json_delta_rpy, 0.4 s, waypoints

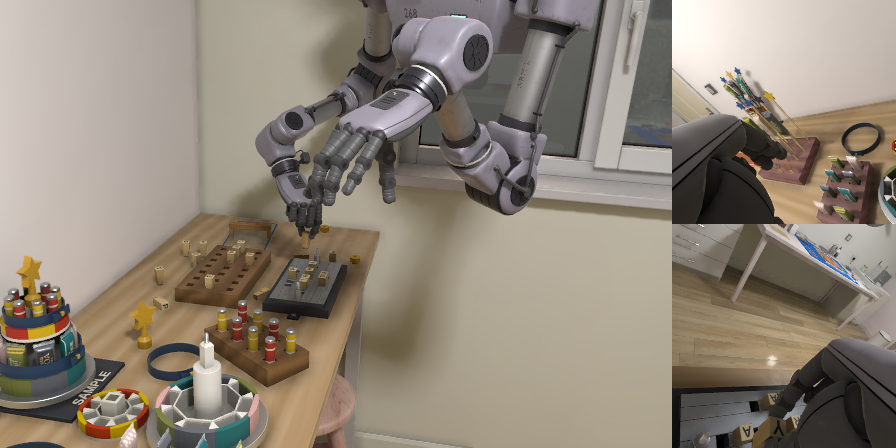R 155 -280 117, 0 3 -100, -7 100 3, 4, tips 14 33 124, 21 59 125, 5 45 63, -12 42 56, -28 40 51. L 439 260 394, 17 0 -99, -99 0 -17, 96, tips 15 12 123, 26 -105 124, 5 -106 125, -16 -106 122, -40 -102 103. Base. Camera 905 868 620, -55 -76 -33, -82 57 5

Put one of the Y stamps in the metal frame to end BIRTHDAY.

{"right": {"position": {"x": -21.8, "y": 5.2, "z": -33.4}, "rotation": {"roll": 0.2, "pitch": 1.0, "yaw": 19.8}, "grip": 0.00, "thumb": {"thumb_x": 3.4, "thumb_y": 14.4, "thumb_z": -4.8}, "index": {"index_x": -1.0, "index_y": -13.9, "index_z": -5.0}, "middle": {"middle_x": 0.0, "middle_y": 0.1, "middle_z": 0.0}, "ring": {"ring_x": 0.1, "ring_y": 0.0, "ring_z": -0.1}, "little": {"little_x": 0.3, "little_y": -0.4, "little_z": 0.1}}, "left": {"position": {"x": 0.1, "y": 0.1, "z": 0.1}}, "base": {"forward": 0.1, "left": 0.2, "turn_left": 0.0}}
